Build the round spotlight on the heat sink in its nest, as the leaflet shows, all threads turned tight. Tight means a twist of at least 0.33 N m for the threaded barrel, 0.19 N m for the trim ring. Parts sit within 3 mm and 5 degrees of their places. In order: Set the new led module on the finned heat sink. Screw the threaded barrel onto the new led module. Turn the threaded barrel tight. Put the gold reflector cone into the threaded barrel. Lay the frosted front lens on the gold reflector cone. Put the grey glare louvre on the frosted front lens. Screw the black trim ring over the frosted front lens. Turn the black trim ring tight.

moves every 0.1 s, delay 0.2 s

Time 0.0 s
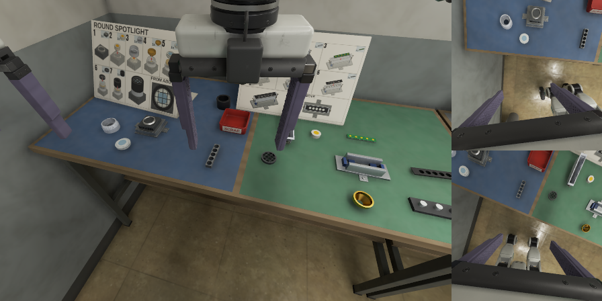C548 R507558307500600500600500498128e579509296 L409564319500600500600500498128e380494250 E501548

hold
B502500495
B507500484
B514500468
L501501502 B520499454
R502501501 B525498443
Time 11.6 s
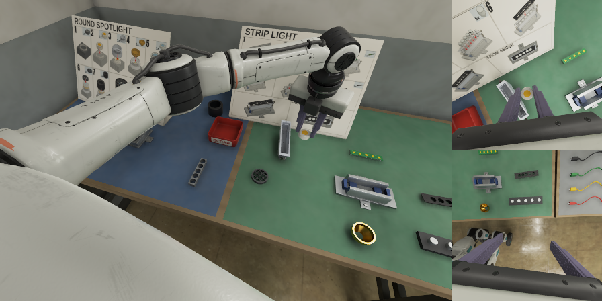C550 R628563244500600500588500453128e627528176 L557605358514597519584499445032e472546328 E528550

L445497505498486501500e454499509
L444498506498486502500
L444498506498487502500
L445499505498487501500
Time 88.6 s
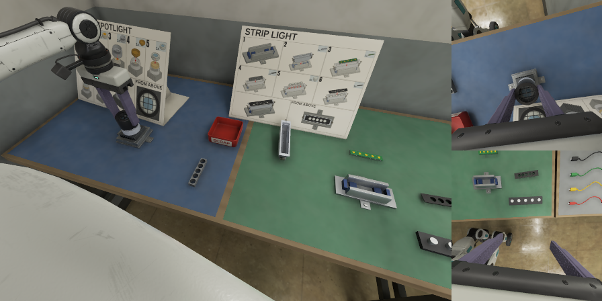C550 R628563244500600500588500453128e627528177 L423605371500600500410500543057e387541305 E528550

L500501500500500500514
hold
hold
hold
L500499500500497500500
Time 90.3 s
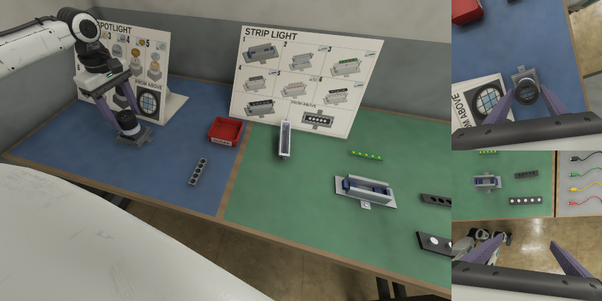C550 R628563244500600500588500453128e627528177 L423606370500600500472500404071e387541305 E528550

L500500500500449500500
L500500500500449500500
L500500500500449500500
L500500500500449500500
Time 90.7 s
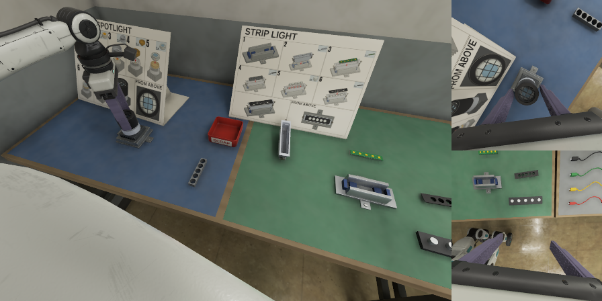C550 R628563244500600500588500453128e627528177 L423605370500600500549500413071e387541305 E528550

L500500500500449500500
L500500500500449500500e500497501
L500500500500449499500
L500500500500449499500
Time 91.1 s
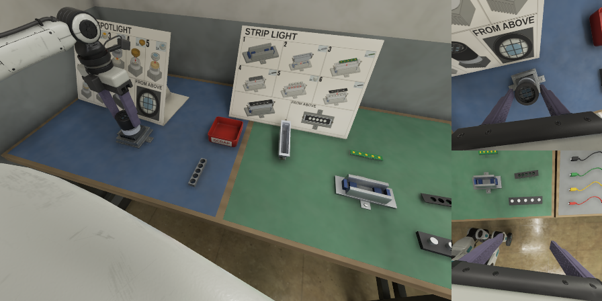C550 R628563244500600500588500453128e627528177 L424606370500600500596501473071e387541305 E528550

L500501500499449500500
L500500500500449500500
L500500500500449500500
L500500500500449500500
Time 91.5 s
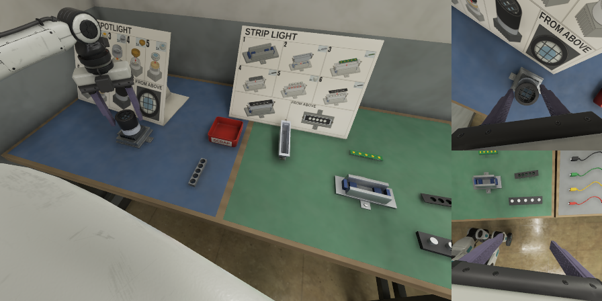C550 R628563244500600500588500453128e627528176 L423606370500600500587500550071e387541305 E528550

L500500500500449500500
L500500500500449500500
L500500500500448500500
L500500500500448500500
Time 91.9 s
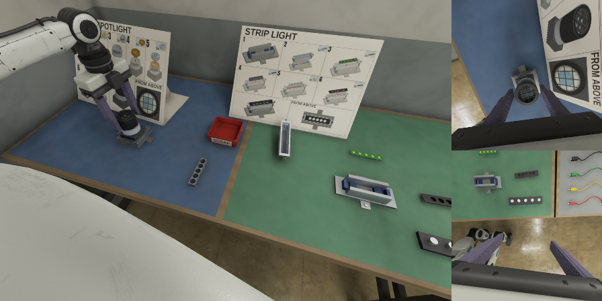C550 R628563244500600500588500453128e627528177 L423606371500600500515500599071e387542305 E528550

L500500500500449500500
L500500500501451500500
L500500500501460500500
L500500500500471499500e499496500
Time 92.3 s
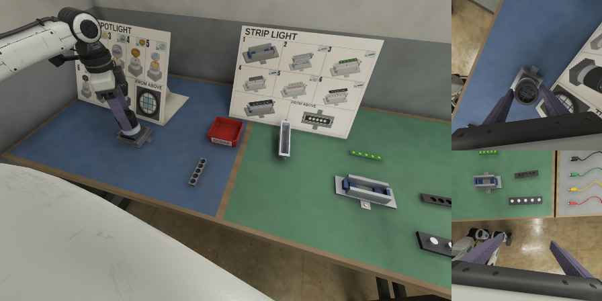C550 R628563244500600500588500453128e627528177 L424606370500600500443500582071e387542305 E528550

L500500500500485499500
L500499500500496500500
hold
L500500500500500500477
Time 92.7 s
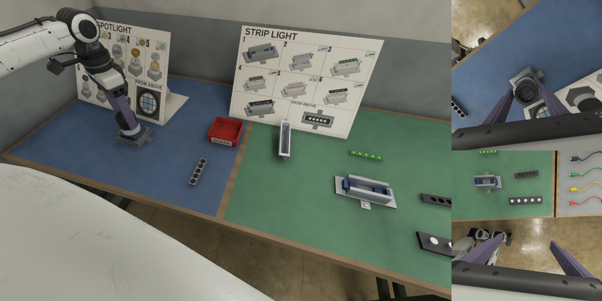C550 R628563244500600500588500453128e627528177 L423606370500600500428500569071e387541305 E528550

hold
L500500500
hold
hold
hold
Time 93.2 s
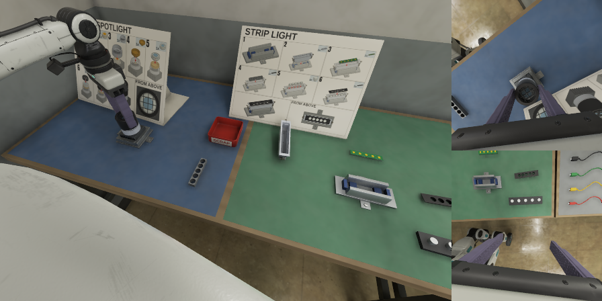C550 R628563244500600500588500453128e627528177 L423606370500600500428500569058e387541305 E528550

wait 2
L500500500500511500500
L500500500500524500500
L500500500500537500500
L500500500500546500500
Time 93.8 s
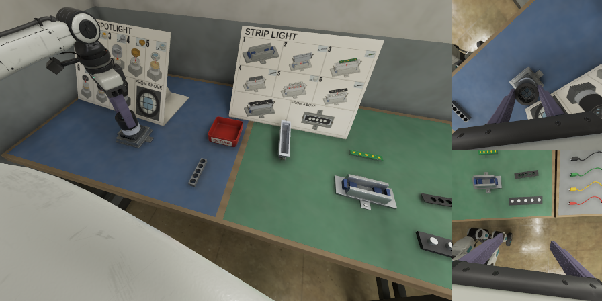C550 R628563244500600500588500453128e627528177 L423606370500600500441500581058e387541305 E528550

L500500500500550500500
L500500500500551500500
L500500500500552500500
L501500500500552500500
